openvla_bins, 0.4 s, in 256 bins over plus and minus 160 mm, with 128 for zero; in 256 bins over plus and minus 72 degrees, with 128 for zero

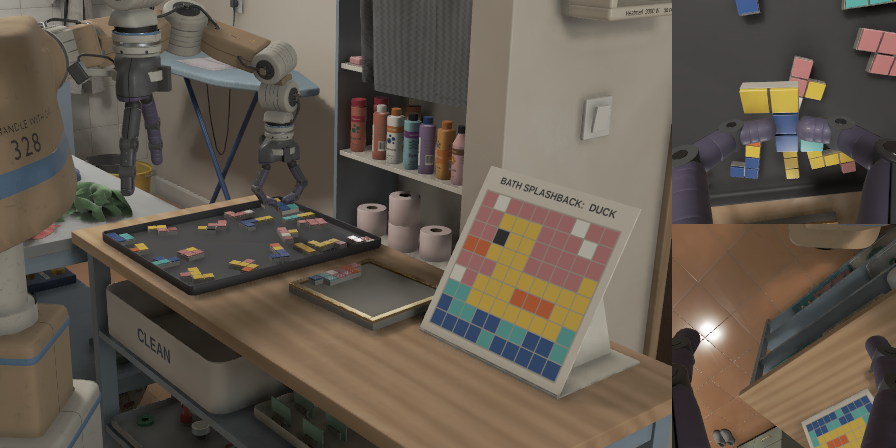R -249 -71 1250, -2 95 31, 7 -31 95, 126, tips 0 -74 146, 0 74 147. L -120 -39 2043, -2 95 31, 86 -15 49, 13, tips 0 16 130, 0 -13 131. Base. Camera 688, 1 -95 -32

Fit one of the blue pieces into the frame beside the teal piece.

128 128 128 128 128 128 255 128 128 128 128 128 128 128 128 128 128 128 128 0 128 128 128 128 128 128 172 53 144
